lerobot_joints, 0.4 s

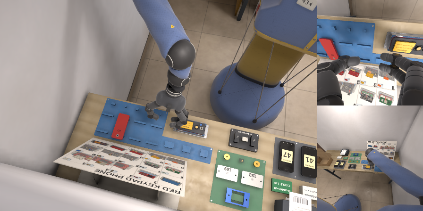R joints 111 58 -117 121 -69 -14 47, 725 -360 82, 34 -4 -94, -21 97 -12, 48, tips 0 -36 158, 15 34 160, -15 34 160. Torso joints 616. Base. Camera 1007 -215 1012, -33 -20 -92, -46 89 -3
{"j1.pos": 111.4, "j2.pos": 57.8, "j3.pos": -117.4, "j4.pos": 121.3, "j5.pos": -69.1, "j6.pos": -13.9, "j7.pos": 47.4, "grip.pos": 31, "thumb_x.pos": 0.0, "thumb_y.pos": -36.2, "thumb_z.pos": 158.4, "index_x.pos": 15.2, "index_y.pos": 34.2, "index_z.pos": 160.2, "middle_x.pos": -15.2, "middle_y.pos": 34.2, "middle_z.pos": 160.2, "t1.pos": 615.7, "forward.pos": 0.0, "left.pos": 0.0, "turn_left.pos": 0.0}

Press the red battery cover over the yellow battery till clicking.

{"j1.pos": 111.3, "j2.pos": 61.1, "j3.pos": -118.2, "j4.pos": 111.7, "j5.pos": -68.2, "j6.pos": -11.5, "j7.pos": 35.0, "grip.pos": 32, "thumb_x.pos": 0.0, "thumb_y.pos": -36.4, "thumb_z.pos": 158.4, "index_x.pos": 15.2, "index_y.pos": 34.1, "index_z.pos": 160.3, "middle_x.pos": -15.2, "middle_y.pos": 34.1, "middle_z.pos": 160.4, "t1.pos": 615.9, "forward.pos": 0.0, "left.pos": 0.0, "turn_left.pos": 0.0}
